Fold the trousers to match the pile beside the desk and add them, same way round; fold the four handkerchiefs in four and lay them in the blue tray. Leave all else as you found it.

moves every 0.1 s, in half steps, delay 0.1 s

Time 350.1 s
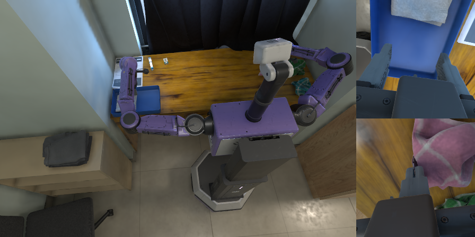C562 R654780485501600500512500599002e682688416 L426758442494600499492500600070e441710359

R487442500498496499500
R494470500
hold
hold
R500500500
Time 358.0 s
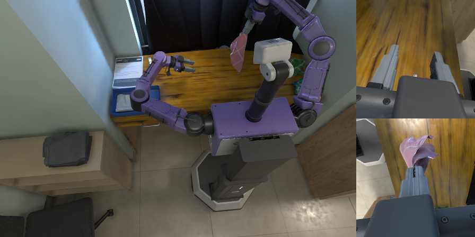C562 R584688476479598499492500600002e643656411 L519746472591541507508500400050e448708388

hold
hold
hold
hold
hold
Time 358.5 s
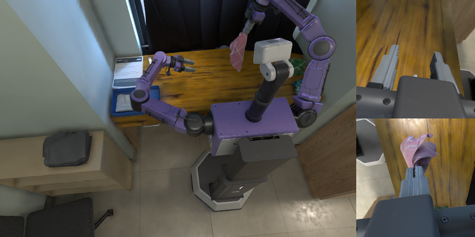C562 R584688476479598499492500600002e643656411 L519746472591541507508500400050e448708388

hold
hold
hold
hold
hold
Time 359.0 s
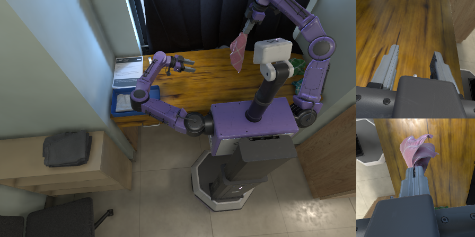C562 R584688476479598499492500600002e643656411 L519746472591541507508500400050e448708388

hold
hold
hold
hold
hold
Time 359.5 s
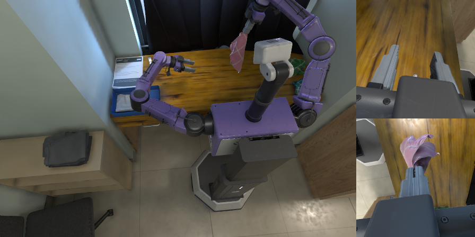C562 R584688476479598499492500600002e643656411 L519746472591541507508500400050e448708388

hold
hold
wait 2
R500504500501488498500 L511492499498504499494
R501508498503474497500 L519484500499506497500
R501510498503464497500 L527478501499508497500
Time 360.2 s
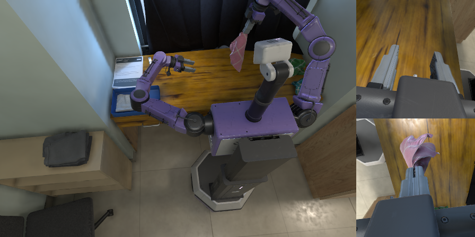C562 R584688476479598498490499600002e643656411 L519746472591541507507500400044e449708389

R501512496503462497500 L528478499501508498500
R501510496503462497500 L528476497501508498500
R499510496503462497500 L528476497499508496500
R499510497503462497500 L528476499499508496500
R499512497501462496500 L527478501499508496500
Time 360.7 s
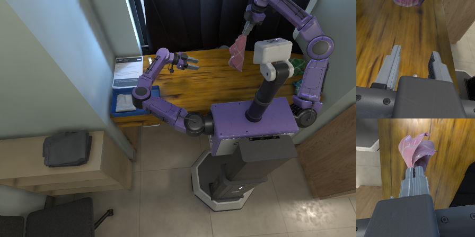C562 R584690475483598495461498592002e643658414 L526740472592538501501500400044e451707393

R501512498503462497500 L527478501499508497500
R501512498504462495500 L530476499499508497500
R501510496504462495500 L528476497501508498500
R499510496504462495500 L530476497501510496500
R501510498503462497500 L528476499501510496500
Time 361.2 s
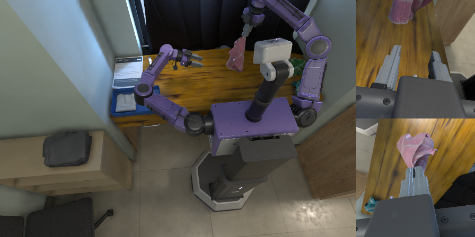C562 R584693475487599493437497578002e642660416 L532735472593537495495499400044e454705396

R499512497501460496500 L528476499499508496500
R501512498501462496500e499516515 L528478499499508496500
R501510498503462497500 L528478499499508496500
R501510498503462497500 L528478499499508497500
R501510498503462497500 L528476499499508497500
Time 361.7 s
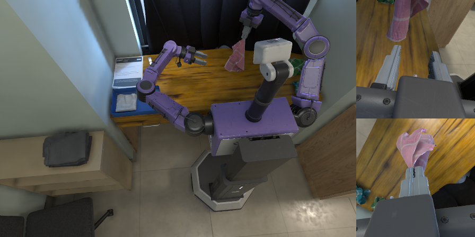C562 R584695474492599492418498557002e642663418 L538731472593534489488499401044e457704400

R501510498503462497500 L528476499499508497500
R501510498503462497500 L528476499501508496500
R501510498503462497500 L528476499501508496500
R501510498503464497500 L526478498501508496500
R500508500501474496500 L520484498
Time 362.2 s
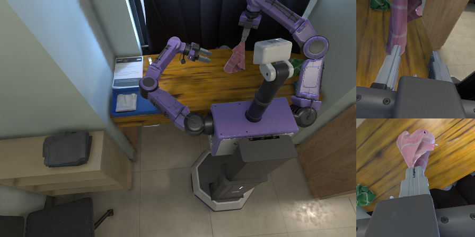C562 R584697474496600493406499534002e642664419 L543726472593532484483500401044e459703403

R500504500501486498500
hold
hold
hold
L500500500
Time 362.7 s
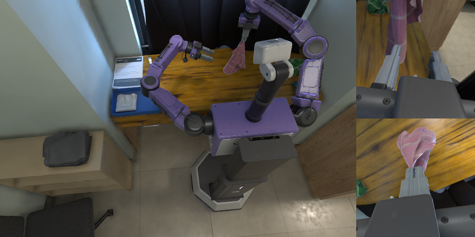C562 R584698474498600493403500523002e642665420 L545724472593531481480500402044e461703405

hold
hold
hold
hold
hold
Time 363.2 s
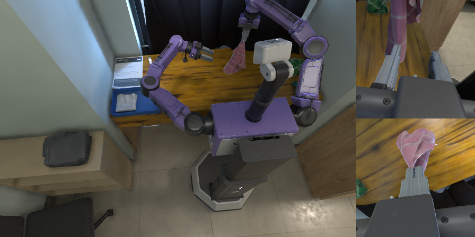C562 R584698474498600493403500523002e642665420 L545724472593531481481500402044e461703405

hold
hold
hold
hold
hold
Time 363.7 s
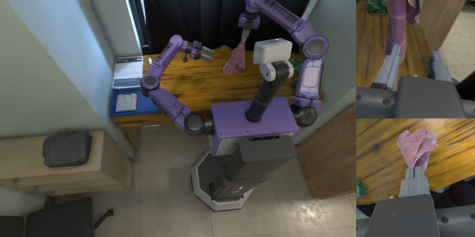C562 R584698474498600493403500523002e642665420 L545724472593531481481500402044e461703405

hold
hold
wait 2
R499500497491500503500
R499500496482502504500
R500500494475502506500
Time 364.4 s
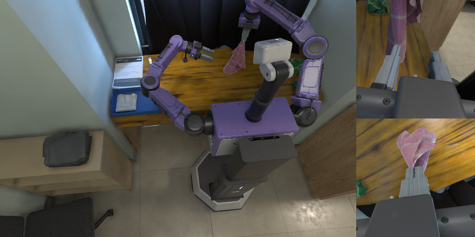C562 R584698474498600492403500523002e642665420 L545724472593531482481500402044e461703405

R500500494472502508500
R498500493472502508500
R498500493472504508500
R498500493470504507500
R500500494472502508500
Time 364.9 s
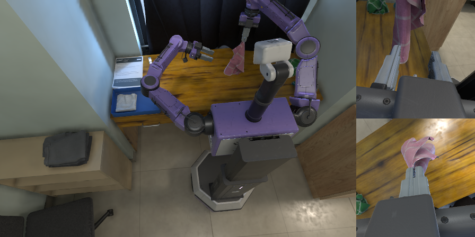C562 R584698473493596473403500525002e636668423 L545724472593531482481500402044e461703405

R499500496
R501498498491500503500
R501498498
hold
hold
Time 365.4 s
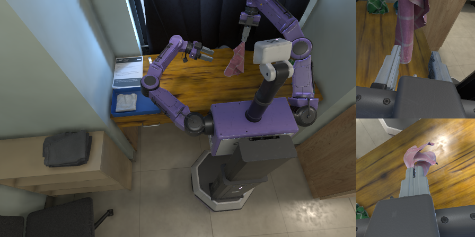C562 R584698472489591461404500527002e632670424 L545724472593531482481500402044e461703405

hold
hold
hold
hold
hold
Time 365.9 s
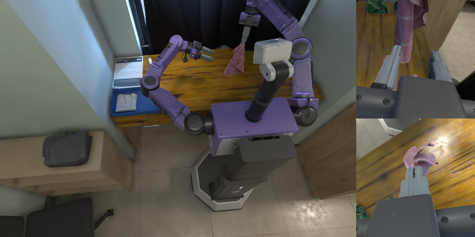C562 R584698472489591461404500527002e632670424 L545724472593531481481500402044e461703405

hold
hold
hold
hold
hold
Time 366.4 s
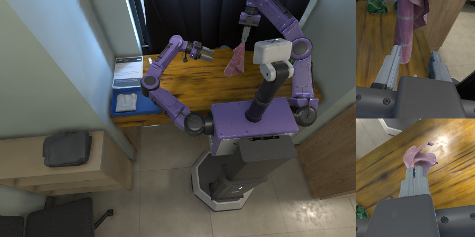C562 R584698472489591461404500527002e632670424 L545724472593531481481500402044e461703405

hold
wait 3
R500506494500490500500 L509498499499508497486
R500510487500480500500e499492496 L516494497497514497500
R499514483500470500500e496488492 L522492497497518495500
R500514481500468500500e493484489 L524492497497518495500
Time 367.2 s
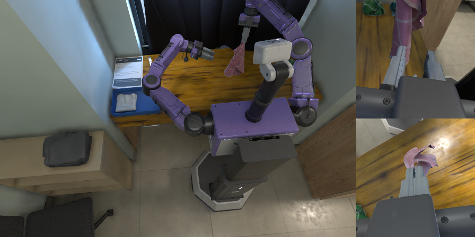C562 R584699470493591460402500518002e632670424 L547723471592529475474499403030e464703408

R500514481501468498500e493486489 L524494497498520493500
R500514481501470498500e494486487 L525494496498520493500
R501514484500470500500 L525494496497520495500
R500514481500468500500 L525494496497520495500
R500514481500468500500 L522492497497520495500
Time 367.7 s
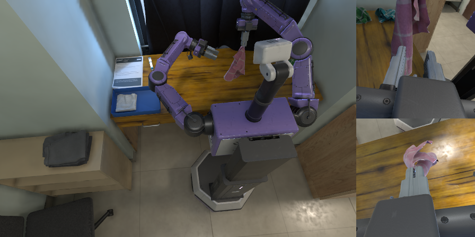C562 R584702467502591459400500497002e631667422 L552722471589525463462499408030e470704413

R500514481500468500500e502494494 L522492497497520495500
R499514483500468500500e501492492 L522492497498518493500
R499514483500470500500e500492494 L522494497497518495500
R499510489500480500500e501494496 L516496497499512496500
R500504494500490500500
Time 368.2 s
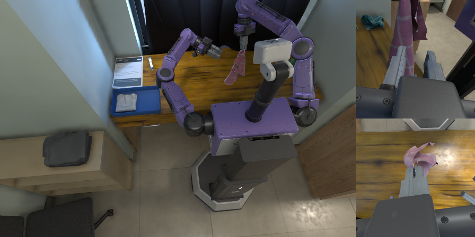C562 R584705463511591461403500474002e631666421 L557721470584521450449499414030e479706419

hold
hold
hold
R500500500
hold
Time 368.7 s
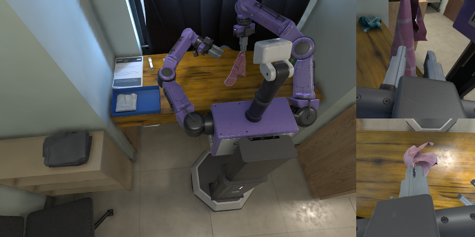C562 R584706463512591461404501472002e631665421 L557721470583521449448500415030e480706420

hold
hold
hold
hold
hold
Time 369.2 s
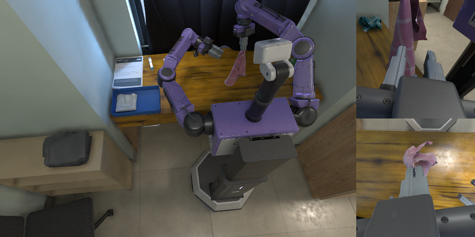C562 R584706463512591461404501472002e631666421 L557721470583521449448500415030e480706420

hold
hold
hold
hold
hold
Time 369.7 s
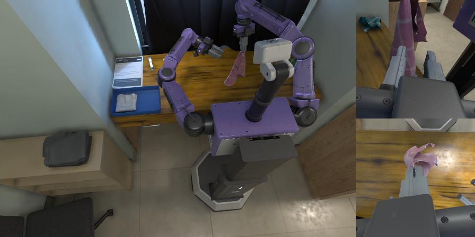C562 R584706463512591461404501472002e631666421 L557721470583521449448500415030e480706420

hold
hold
hold
hold
hold
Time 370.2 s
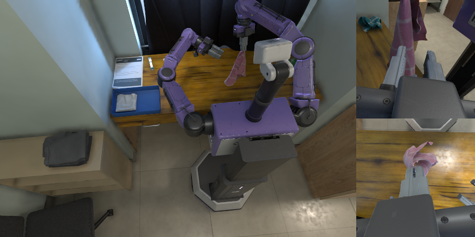C562 R584706463512591461404501472002e631666421 L557721470583521449448500415030e480706420

hold
hold
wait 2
L522500484500500500488
L547502467
L564504452
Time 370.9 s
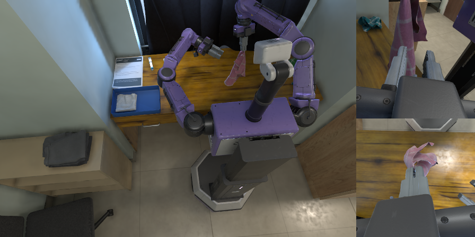C562 R584706463512591461404501472002e631666421 L559721469583521449448500415018e480706420

L568504449e487504494
L561504457e493502496
L552504465
L545504471
L540504473
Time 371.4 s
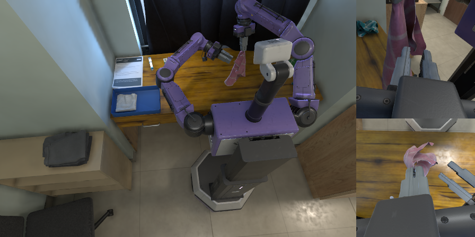C562 R584706463512591461404500472002e631666421 L572722460583521449448500415018e478705419

L527502482
L514502490
hold
L500500500
hold
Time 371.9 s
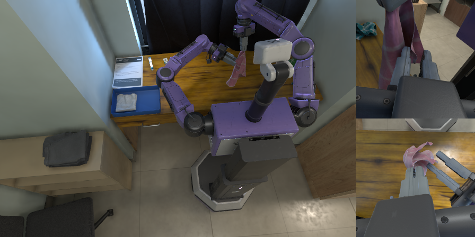C562 R584706463512591461404500472002e631666421 L577722457583521449448500415018e479705419

hold
hold
hold
hold
hold
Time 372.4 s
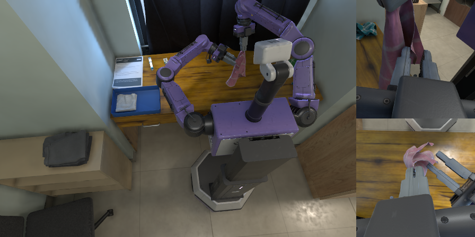C562 R584706463512591461404500472002e631666421 L577722457583521449448500415018e479705419

hold
hold
hold
hold
hold
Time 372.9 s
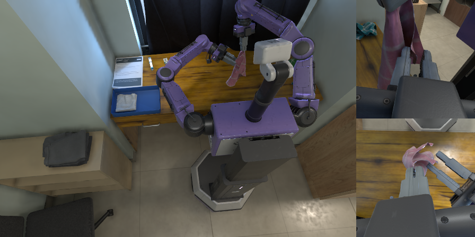C562 R584706463512591461404500472002e631666421 L577722457583521449448500415018e479705419

hold
hold
hold
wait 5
L505500497
L510502495500500500482
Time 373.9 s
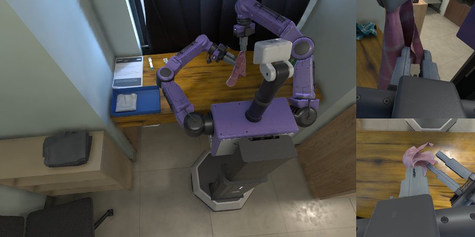C562 R584706463512591461404500472002e631666421 L577722457583521449448500415018e479705419

hold
hold
hold
hold
hold
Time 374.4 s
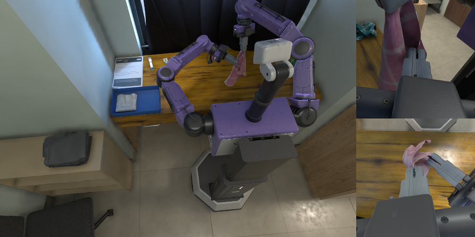C562 R584706463512591461404500472002e631666421 L578722456583521449448500415001e479705419

hold
hold
hold
hold
hold
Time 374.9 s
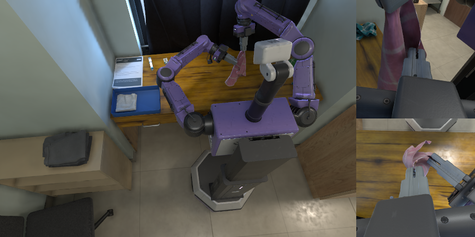C562 R584706463512591461404500472002e631666421 L578722456583521449448500415001e479705419

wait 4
R503498499500500500534 L498496499
L496492501
R504496499 L493490502
R506496500499502502508 L491490503
R525494502499514502500 L480490508503498505500
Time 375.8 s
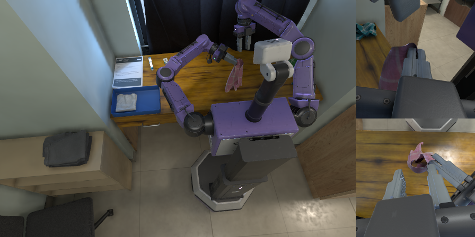C562 R584705463512591461404500472044e632665421 L577721456583521449448500415001e479705419

R547490503500526500500 L469490511506496508500
R566488503500538500500 L460488512508494513500
R571486502500542500500 L458488511508492513500
R571486502500542500500 L456488511508492513500
R568488506498542499506 L456486513508492515500
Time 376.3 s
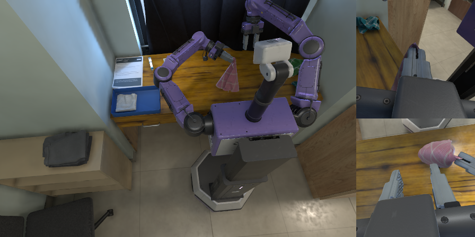C562 R595703463502591460400500494044e644663418 L570719459584529453451500413001e474700416

R554502508493542502500 L462482513510494520500
R540516511488542504500 L470474513513496525500
R530528512485540508500 L477468511516498528500
R525532513485540508500 L479466512515498530500
R523532512485540508500 L479466512515498530500
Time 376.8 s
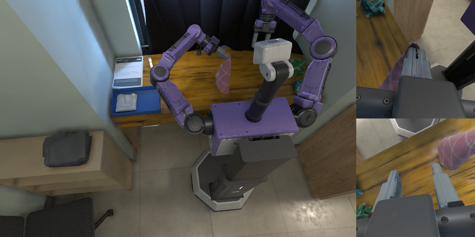C562 R605705466487588455403498524050e653664417 L563714461579546459454500411001e474692413

R523532512485540508500 L479466514515498530500
R523532512485540508500 L477466513515498530500
R525532515485540508500 L477466513515498530500
R525532515485542508500 L477466513517498531500
R524530516482542509500 L477464511517498531500
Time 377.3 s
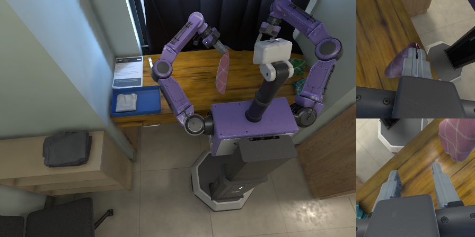C562 R609711468470582452413497550050e659667417 L558708464568565466456499410001e477684412

R523530514484540510500 L477464513517498531500
R522532516484540510500 L479464512515498530500
R512540515485538512500 L484468511515500532500
R499548515488536517500 L489470509515500532500
R492554512489534520500 L494472506516500533500
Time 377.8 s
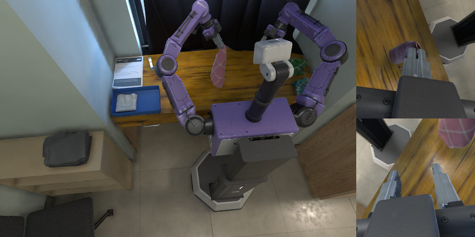C562 R614719472448573455434499575050e669673417 L553700467550583476457500410001e485673410

R489556513491534520500 L496474507516500533500
R490554511491536522500 L496474507516500533500
R489554513491536522500 L496472507516500533500e542470493
R489554513491536522500 L496470507516500533500e543472491
R489556513491534520500 L494472506518500535500e546472490
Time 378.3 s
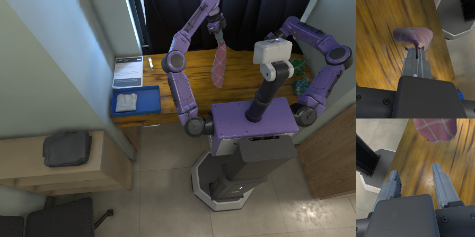C562 R612730474429561465454497589050e676678415 L552695468530594485456500410001e493666408

R489556513491534520500 L494472506516500535500
R491556514491534522500 L494472506516500535500
R493556515491536522500 L494470506516500533500
R493552515491534520500 L496470505517500531500
R494536511494524513500 L497478503511500523500
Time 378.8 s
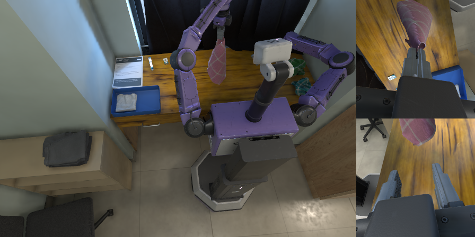C562 R610742477414547481478499597050e683686414 L551688470505600497456500410001e503661406

R496518505497512508500
hold
hold
hold
L500500500
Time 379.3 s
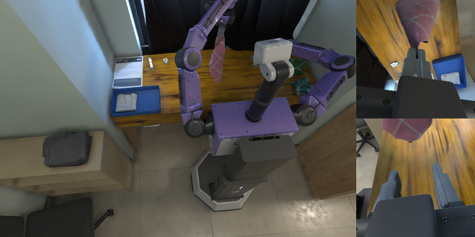C562 R609747479409540489488500599050e686689413 L551686470495600502456500410001e507659405

hold
hold
hold
hold
hold
